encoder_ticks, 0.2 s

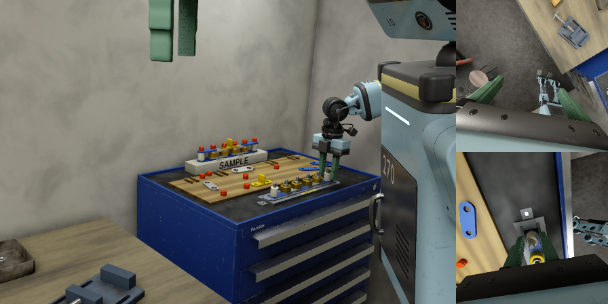R joints 80 125 -92 129 -93 71 -43, 141 -548 998, 0 0 -100, -75 67 0, 33. L joints -19 146 40 67 136 -106 16, 440 362 1399, 0 0 -100, 0 -100 0, 110. Torso joints 516. Base. Camera 331 850 1418, 9 -96 -26, -99 -11 6
2959,3466,1005,3519,994,2856,1556,33,1829,3709,2505,2805,3591,844,2232,110,516,0,0,2048

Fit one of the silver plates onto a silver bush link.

2959,3470,1018,3522,1003,2866,1553,33,1829,3709,2505,2805,3591,844,2232,110,516,0,0,2048
